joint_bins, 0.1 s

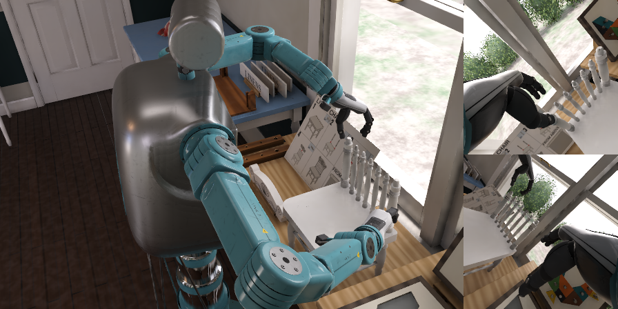R joints 56 91 -84 123 45 -2 27, 416 -300 362, 34 25 -91, 73 54 42, 96, tips 15 -12 123, 21 106 124, 4 106 125. L joints 89 27 -89 107 48 -77 78, 515 47 424, 4 -5 -100, -99 11 -4, 48, tips 15 -15 124, 26 -77 125, 6 -78 125. Torso joints 381. Base. Camera -70 -994 1216, 16 79 -59, 97 -25 -7

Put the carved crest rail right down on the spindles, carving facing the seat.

127 128 129 128 132 128 124 255 128 128 128 128 128 128 128 128 128 125 143 129 144 126 128 131 138 128 128 128 127 128 128 128 128 128 128 128 128 128
